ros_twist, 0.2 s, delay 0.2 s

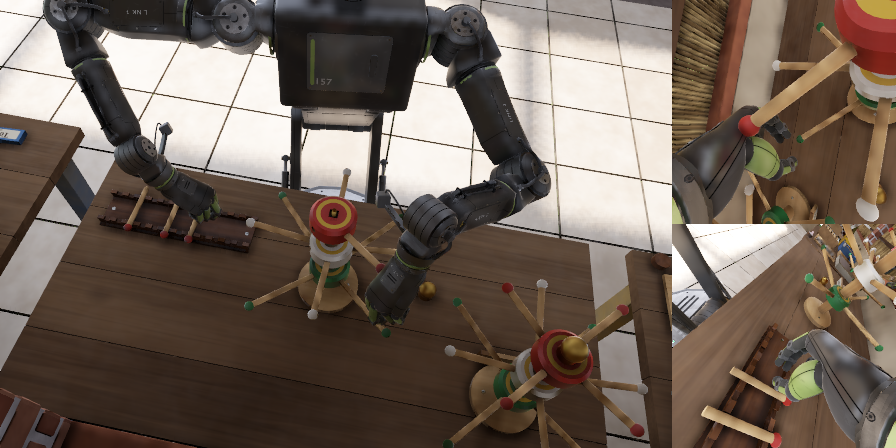R 259 -320 71, -1 -5 -100, 17 98 -5, 15, tips 15 32 124, 24 62 125, 6 61 125, -10 41 66, -21 39 60. L 538 99 222, -2 32 -95, -60 75 27, 30, tips 15 -25 125, 23 -69 125, 6 -69 125, -10 -40 66, -22 -39 59. Base. Camera 893 -45 1073, -52 3 -85, -2 100 5

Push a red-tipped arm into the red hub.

right_twist: {linear: {x: 0.000, y: 0.002, z: 0.001}, angular: {x: 0.00, y: 0.00, z: 0.00}}
right_gripper: {position: 0.015}
right_thumb: {thumb_x: 0.000, thumb_y: 0.000, thumb_z: 0.000}
right_index: {index_x: 0.000, index_y: 0.000, index_z: 0.000}
right_middle: {middle_x: 0.000, middle_y: 0.000, middle_z: 0.000}
right_ring: {ring_x: 0.000, ring_y: 0.000, ring_z: 0.000}
right_little: {little_x: 0.000, little_y: 0.000, little_z: 0.000}
left_twist: {linear: {x: -0.004, y: -0.004, z: 0.000}, angular: {x: 0.00, y: 0.00, z: 0.00}}
left_gripper: {position: 0.030}
left_thumb: {thumb_x: 0.000, thumb_y: 0.000, thumb_z: 0.000}
left_index: {index_x: 0.000, index_y: 0.000, index_z: 0.000}
left_middle: {middle_x: 0.000, middle_y: 0.000, middle_z: 0.000}
left_ring: {ring_x: 0.000, ring_y: 0.000, ring_z: 0.000}
left_little: {little_x: 0.000, little_y: 0.000, little_z: 0.000}
cmd_vel: {linear: {x: 0.000, y: 0.000}, angular: {z: 0.00}}
